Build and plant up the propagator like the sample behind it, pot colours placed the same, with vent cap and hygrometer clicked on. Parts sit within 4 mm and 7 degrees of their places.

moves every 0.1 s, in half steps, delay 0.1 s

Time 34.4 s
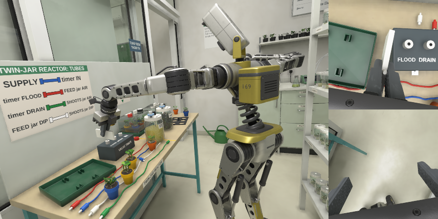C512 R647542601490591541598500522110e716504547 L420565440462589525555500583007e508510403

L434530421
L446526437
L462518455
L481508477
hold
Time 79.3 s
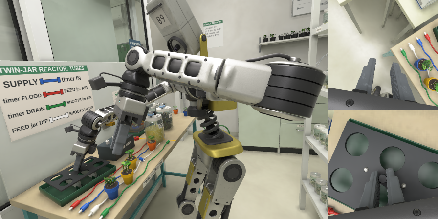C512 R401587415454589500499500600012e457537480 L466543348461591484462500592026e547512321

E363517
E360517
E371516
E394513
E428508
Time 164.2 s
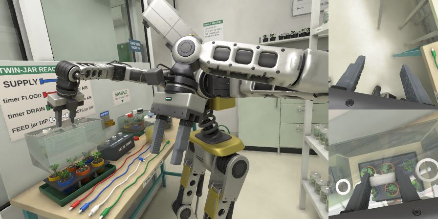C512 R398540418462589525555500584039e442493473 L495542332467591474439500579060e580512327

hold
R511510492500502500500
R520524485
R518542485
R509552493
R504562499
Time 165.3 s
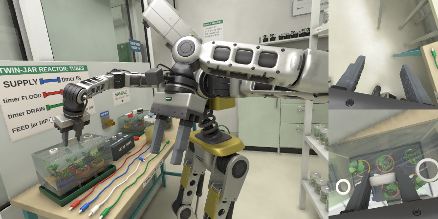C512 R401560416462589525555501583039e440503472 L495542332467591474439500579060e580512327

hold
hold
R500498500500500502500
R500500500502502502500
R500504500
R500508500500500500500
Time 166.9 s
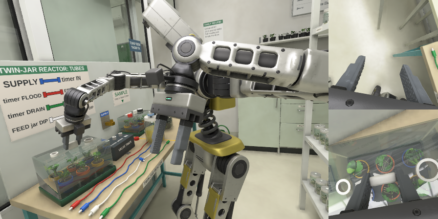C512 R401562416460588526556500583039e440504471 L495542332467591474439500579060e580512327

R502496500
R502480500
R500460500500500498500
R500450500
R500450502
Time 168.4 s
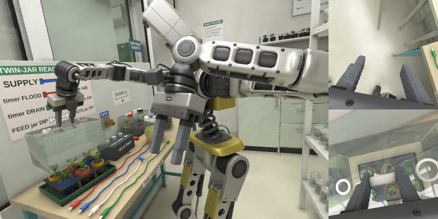C512 R398540418462589526556500583039e442494472 L495542332467591474439500579060e580512327

R511512492498500500500
R522526485
R520540485
R511552490500498500500
R504562497
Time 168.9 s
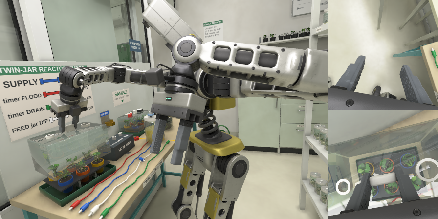C512 R401548416461589525555501583039e441497472 L495542332467591474439500579060e580512327

R500562500
R500554500
R502540500
R502522500
hold
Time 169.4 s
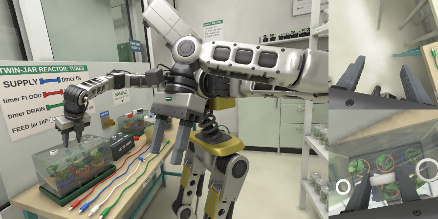C512 R402561416461589525555501583039e440504471 L495542332467591474439500579060e580512327

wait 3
R502498502
hold
hold
R502500500
R502504500
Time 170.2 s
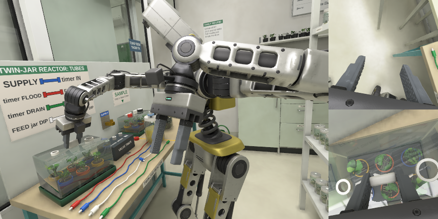C512 R402561416461589525555501583039e440504472 L495542332467591474439500579060e580512327

R500506500
R500506500
R500506500
R502508498
R502508498
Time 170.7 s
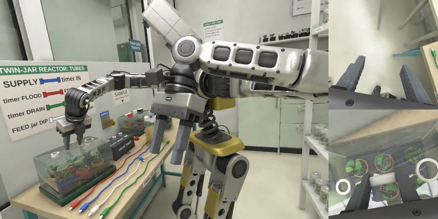C512 R402563416461589525555501583039e440505472 L495542332467591474439500579060e580512327

R500508500
R500508500
R500508500
R500508500
R500508500
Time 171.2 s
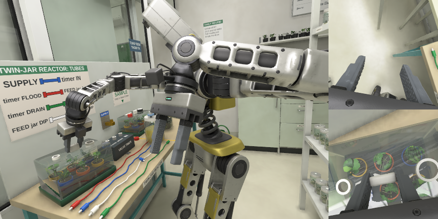C512 R402566416461589525555501583039e440506471 L495542332467591474439500579060e580512327

R500508500
R500508500
R502506500
R502506500
hold
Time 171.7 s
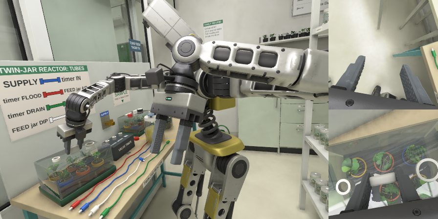C512 R402567415461589525555500583039e440507471 L495542332467591474439500579060e580512327

hold
R500498500500500500500
hold
hold
hold
R500500500500500500510
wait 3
R500492500
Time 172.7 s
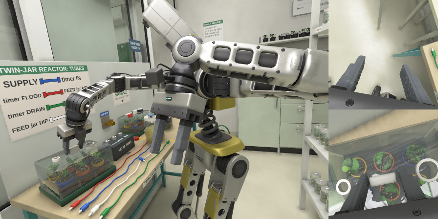C512 R402567415461589525555500583049e440507471 L495542332467591474439500579060e580512327

R500472502
R501456510
R500450528498498500500
R499452553500494500500
R496458577500492500500
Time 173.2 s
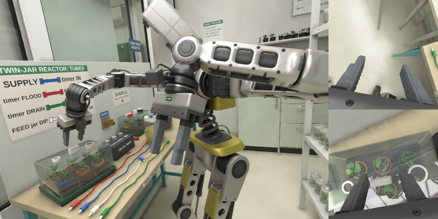C512 R402558420461589524554501584049e439502475 L495542332467591474439500579060e580512327

R497466595500488498500
R500474603500488498500
R504480604500488498500
R508484606500488498500
R510488606500486498500
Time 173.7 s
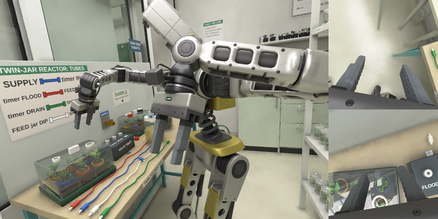C512 R402549449459589518543501590049e437496510 L495542332467591474439500579060e580512327

R512490605502486498500
R516490605502488498500
R520492604500488498500e549506608
R524492604500486498500
R528492603502486498500
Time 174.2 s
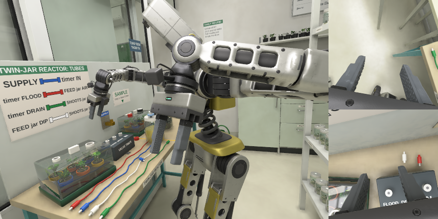C512 R406547475458590513532501595049e446498534 L495542332467591474439500579060e580511327

R530494603502488498500
R532494603500488498500
R536492600500488500500
R542494599500488498500
R544494597502488498500
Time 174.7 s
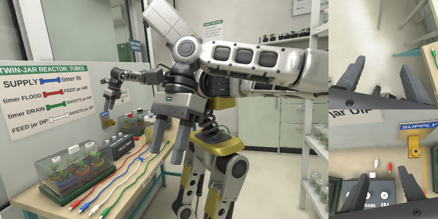C512 R416545502457590508520501598049e468507560 L495542332467591474439500579060e580511327

R545494595502488498500
R542494587500488498500e597560531
R535496568500490498500
R524498543
R511500519502498500500
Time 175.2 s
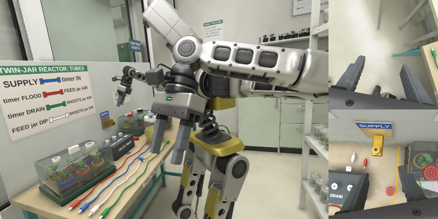C512 R426544524458591503510501599049e494522570 L496542332467591474439500579060e580512327

hold
hold
R500500500
hold
B500500495
B500500484
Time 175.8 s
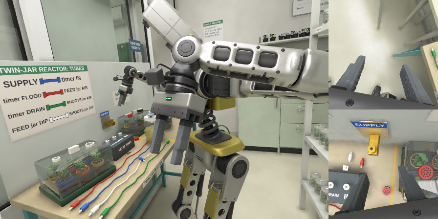C512 R427544526458591504509500600049e497523571 L495542332467591474439500579060e580512326

B500500470
R500500502 L498500502 B500500457
B500500446
R500500502 L498500500 B500500437
B500500430
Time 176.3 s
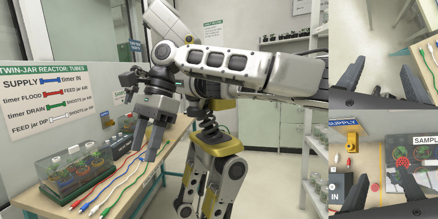C512 R440543542459591510524500597049e518523577 L478542341463591479451500587060e557512322

B500500427
B500500426
B500500427
B500500431
B500500437
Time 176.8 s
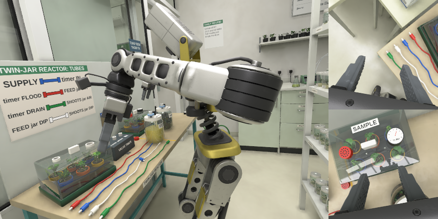C512 R465543565463591520547500588049e547523579 L453542360459591489474500597060e528512321

B500500446
B500500457
B500500470
R499500498 L502500499 B500500484
hold
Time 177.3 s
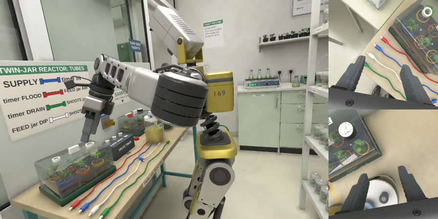C512 R489543577467591527564501577049e572523576 L437542379458591497494500600060e503512326

R499500499
hold
hold
hold
L489506523500508500497
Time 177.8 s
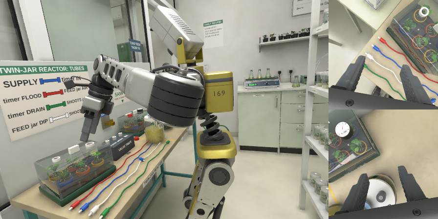C512 R489543577467591527564500577049e571523576 L437542379458591497494500600060e503512326

L479512551500518500500
L467518578500526500500
L464522592500530500500
L465524599500534500500
L470524602501536501500
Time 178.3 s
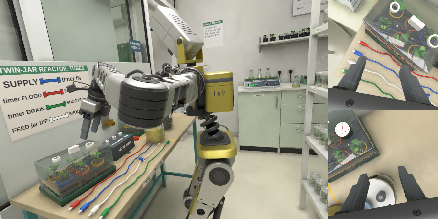C512 R489543577467591527564500577049e571523576 L429547399459591507518501598057e484512333

L475524603501534501500
L477524604501534501497e423506555
L480524604501536501500
L485522603501536501500
L490524603500536500500
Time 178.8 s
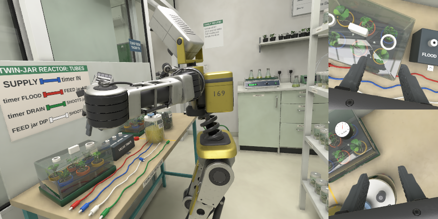C512 R489544577467591527564500577049e571523576 L423553425462590520546500589054e467514345

L494524604501536501500
L500526602501536501500
L504524601501536501500e458510567
L507524601500536500500
L511524603500536500500
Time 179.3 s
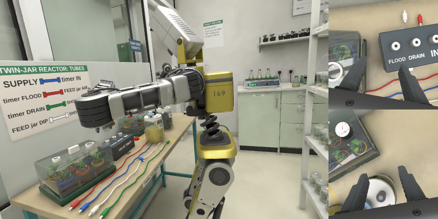C512 R489543577467591527564500577049e571523576 L423560453470590531573501568054e453519363

L517526603503534500500
L523528600503534500500
L526528598501536501500
L529528598501536501500
L533532597500534500500
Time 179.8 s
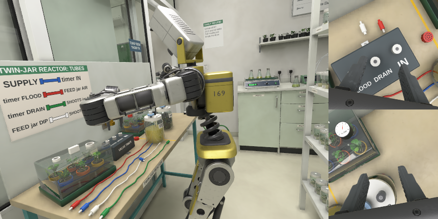C512 R489543577467591527564500577049e571523576 L429568483484590540593500537054e445524389

L537534596500534500500
L540534593503534500500
L540538590503532500500
L542544583500530500500
L541548576500526500500
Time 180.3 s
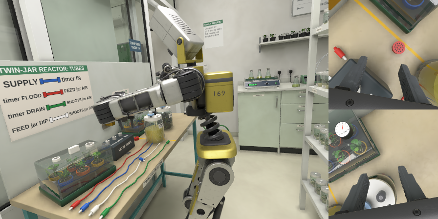C512 R489543577467591527564500577049e571523576 L439577506496590544600500509054e445529408

L530544554503518500500
L518538529503512500500
L507522510
L503508503
hold
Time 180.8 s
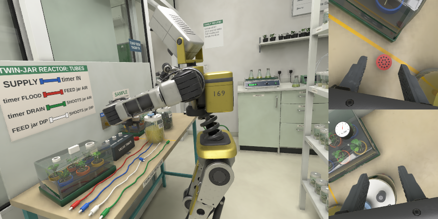C512 R489543577467591527564500577049e571523576 L445587516502590545600500497054e449534420

hold
L504516507
L509534516
L509546513
L505548506
L500540500
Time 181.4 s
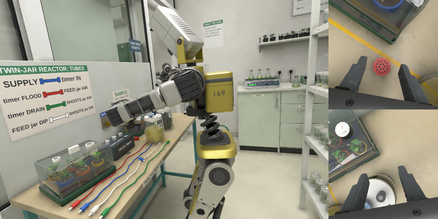C512 R489544577467591527564500577049e571523576 L446594519502590544600500497054e452538423

L500532500
L500516500
L500506500
hold
hold
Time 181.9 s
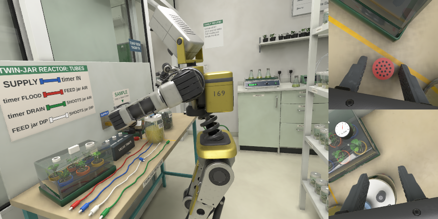C512 R489543577467591527564500577049e571523576 L446600519502589545600500497054e453541423

L500498500500500500460
L500498500500500500460
L500500500500500500460
L500500500500500500490
L500496500500500500490
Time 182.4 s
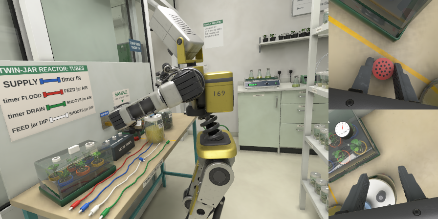C512 R489543577467591527564500577049e571523576 L446600519502589545600500497033e453541423

L500474497500500500490
L498446491500496500500
L490428477500490500500
L484420458499486499500
L476424438499478499500
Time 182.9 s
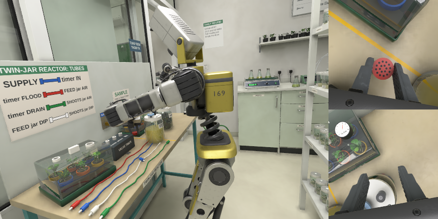C512 R489544577467591527564500577049e571523576 L445587515499589545600500502033e450536420

L470432422500472500500
L467442412500468500500
L465452407499466499500e489466416
L463462404499466499500
L462468400499466501500
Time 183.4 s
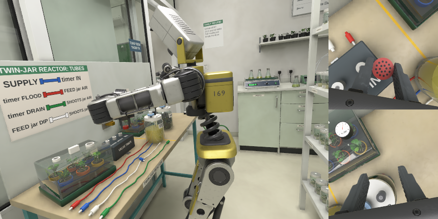C512 R489543577467591527564500577049e571523576 L435570490486590542595500532033e444525395

L463472399499464501500
L462472397500462500500
L462476397499462499500
L463480396499464499500
L463482396500464500500
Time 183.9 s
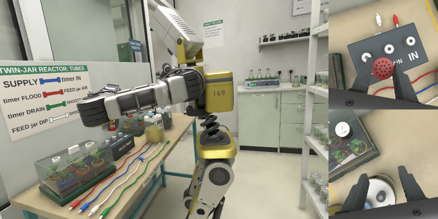C512 R489543577467591527564500577049e571523576 L426563465473590535580500560033e448522376

L463484396500464500500
L462484395500464500500
L463484396499462501500e539484438
L463484396497462500500e538480444
L463484396499464499500
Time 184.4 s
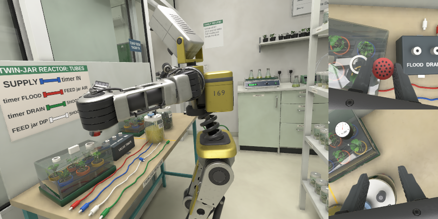C512 R489543577467591527564500577049e571523576 L416559436462589524555500584033e458519356

L463488393500464500500
L463488393500462500500
L464494398500462500500
L467502403500466500500
L476512425499474501500
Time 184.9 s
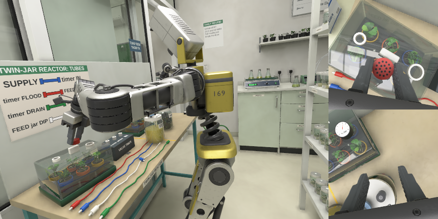C512 R489543577467591527564500577049e571523576 L405556405457590509520499598033e471516342

L484518452499484501500
L493514477500492500500
hold
hold
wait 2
L481504503
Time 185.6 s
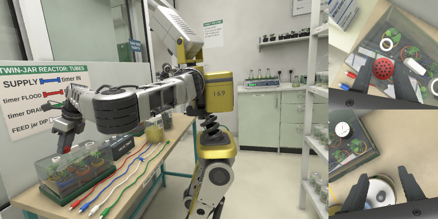C512 R489543577467591527564500577049e571523576 L403559398456590506512500599033e473517340

L463508506
L454512509
L456514508499502501500
L469518504
L480520502e491500508
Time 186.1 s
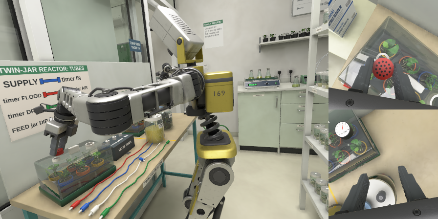C512 R489543577467591527564500577049e571523576 L394562400456590506513500599033e467519345

L492514500
L497504500
hold
hold
L500508500
L500518500
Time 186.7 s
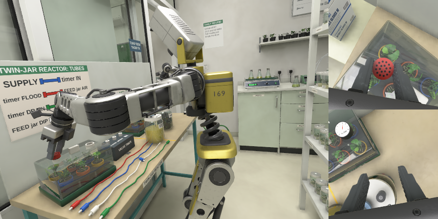C512 R489543577467591527564500577049e571523576 L392564400455589506513500599033e467518346

L500522500
L501528499
L500524500
L501534499
L501544499
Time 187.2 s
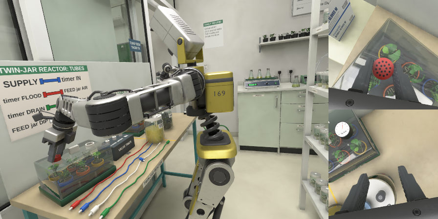C512 R489543577467591527564501577049e571523576 L392567400454589506513500599033e467520345

L501550499499500493500
L501550499
L501548499
L501538499
L501526499
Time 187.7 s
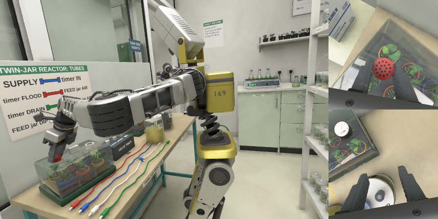C512 R489544577467591527564501577049e571523576 L392567400453588506513500599033e468520345

L501516499
L501508499
L501506499
hold
hold
R500500500500500500513 L501506499500500497510
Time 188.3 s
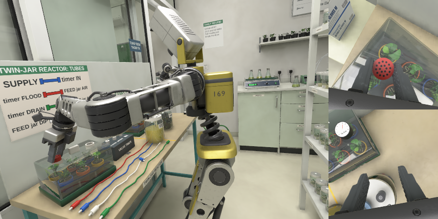C512 R489543577467591527564500577049e571523576 L392567400455589506513500599033e467520345

hold
hold
hold
R507506510 L500488500
R520516528 L503466500
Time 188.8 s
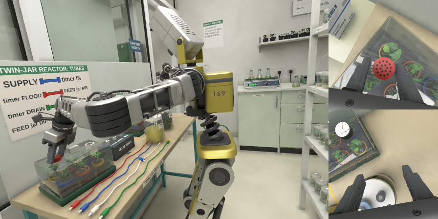C512 R489544577467591527564500577062e571523576 L392568400456590506513500599043e467520345

R536528549 L514444504
R549538564 L534436505500496500500
R554542572501498501500e555532456 L555438504500494500500
R557544575e549534456 L575446500499492499500
R555544577501500501500e540526461 L588458491499490499500
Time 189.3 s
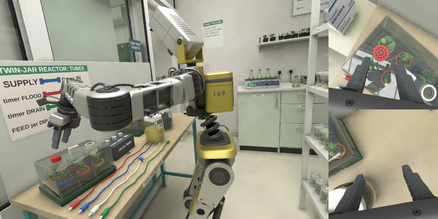C512 R500552593466590527563501578062e583529568 L401553401456590505510500600043e469516343

R555544577e530520468 L593470481500490497500
R557542575e524516473 L591478467500490497500
R557542575501500501500e520512477 L586482452500490497500
R557544575e512510484 L580484439500488497500
R555544577e505510490 L572484430500488497500
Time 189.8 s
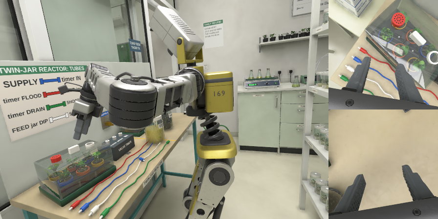C512 R517566616465590527563501578062e591535559 L427545390457590500499500600043e488512331

R554544575503498500500e500506497 L557490435499492499500
R554542575e497506500 L538492447499494499500
R555542577e490502509 L520494466
R555542577501500501500e484504515
R554542575e478502520 L501502499
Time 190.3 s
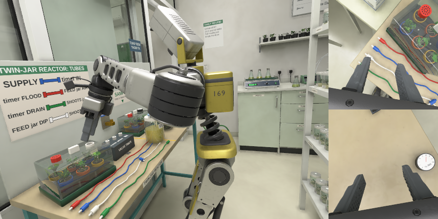C512 R531576634465590527562501578062e590536559 L437542379458590497494500600043e504512326

R553542574e469502525
R546536566
R534528550
R521516529
R509504513
